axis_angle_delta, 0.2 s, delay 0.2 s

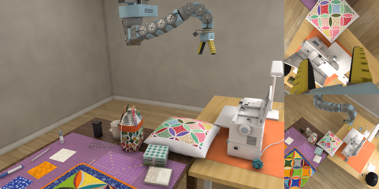R 214 622 615, 10 2 -99, -51 -85 -7, 92. Base. Camera 1648 1001 825, -81 -50 -31, -51 86 -6

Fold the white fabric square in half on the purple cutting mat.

position: 0.0 0.0 0.1; gripper: 9.2
base: 3.2 0.0 0.0
